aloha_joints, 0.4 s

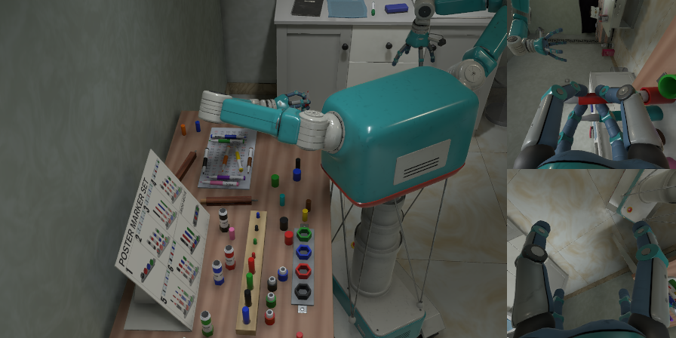R joints 137 91 -121 129 116 -78 -19, 341 -320 225, 0 0 -100, 31 95 0, 126, tips 0 -73 123, 72 0 123, 0 72 123, -72 0 123. L joints 80 61 -104 101 24 47 92, 415 88 124, -13 -99 -11, -71 17 -69, 19, tips 0 16 123, 16 0 122, 0 -17 122, -17 0 122. Torso joints 349. Base. Camera -950 879 1259, 68 -28 -68, -41 -91 -4
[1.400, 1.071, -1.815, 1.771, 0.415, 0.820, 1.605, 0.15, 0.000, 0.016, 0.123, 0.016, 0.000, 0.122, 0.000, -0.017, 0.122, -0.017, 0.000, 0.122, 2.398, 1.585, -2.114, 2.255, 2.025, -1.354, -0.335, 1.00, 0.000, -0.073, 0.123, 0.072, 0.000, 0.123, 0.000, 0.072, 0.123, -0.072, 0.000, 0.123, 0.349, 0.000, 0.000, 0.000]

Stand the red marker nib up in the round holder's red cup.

[1.340, 1.026, -1.814, 1.712, 0.405, 0.837, 1.566, 0.04, 0.000, 0.005, 0.117, 0.002, 0.001, 0.115, -0.001, -0.002, 0.114, -0.002, 0.001, 0.114, 2.398, 1.585, -2.114, 2.255, 2.025, -1.354, -0.336, 1.00, 0.000, -0.073, 0.123, 0.072, 0.000, 0.123, 0.000, 0.072, 0.123, -0.072, 0.000, 0.123, 0.349, 0.000, 0.000, 0.000]
